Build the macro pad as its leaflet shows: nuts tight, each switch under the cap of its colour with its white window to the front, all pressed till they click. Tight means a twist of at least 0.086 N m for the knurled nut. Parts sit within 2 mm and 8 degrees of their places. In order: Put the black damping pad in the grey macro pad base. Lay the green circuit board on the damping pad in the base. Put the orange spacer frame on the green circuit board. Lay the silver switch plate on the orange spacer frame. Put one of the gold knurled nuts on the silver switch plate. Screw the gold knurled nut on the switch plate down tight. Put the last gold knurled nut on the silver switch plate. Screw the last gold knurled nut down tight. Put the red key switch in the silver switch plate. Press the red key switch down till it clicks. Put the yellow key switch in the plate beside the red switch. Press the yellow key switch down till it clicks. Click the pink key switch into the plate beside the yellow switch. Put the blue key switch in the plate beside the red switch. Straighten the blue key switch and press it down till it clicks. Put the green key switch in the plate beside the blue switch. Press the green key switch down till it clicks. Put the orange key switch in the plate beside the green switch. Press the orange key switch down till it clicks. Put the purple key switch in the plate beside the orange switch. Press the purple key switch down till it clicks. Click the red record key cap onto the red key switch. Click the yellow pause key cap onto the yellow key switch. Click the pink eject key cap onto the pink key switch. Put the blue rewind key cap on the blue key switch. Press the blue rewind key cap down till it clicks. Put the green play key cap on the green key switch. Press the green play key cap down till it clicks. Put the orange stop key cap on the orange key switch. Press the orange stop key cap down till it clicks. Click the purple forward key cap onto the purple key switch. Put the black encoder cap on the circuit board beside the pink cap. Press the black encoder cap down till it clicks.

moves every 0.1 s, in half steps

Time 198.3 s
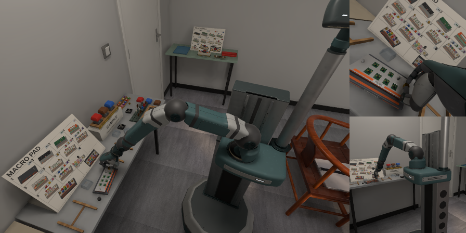C541 R405730402496599487404499527003t517533607i518558608m506544564e501620399

R503508503462550515500
R503508503463546516500
R503508503477530512500
R502508501491512505500
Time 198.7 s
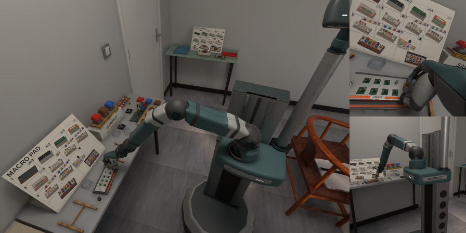C541 R405730402479592468416500554003t517533607i518558608m506545563e501618400

hold
hold
hold
R500500500
hold
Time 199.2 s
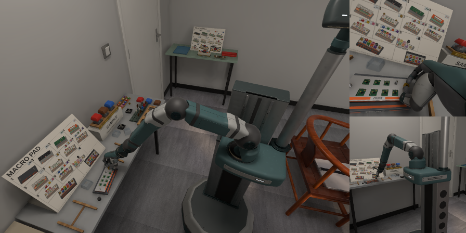C541 R405730402479592467416500555003t517533607i518558608m506545563e502618400

hold
hold
R500500500
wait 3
Rt502516491i503485490
R500504500t501505498i501495498
R500506500t500499500i500501500
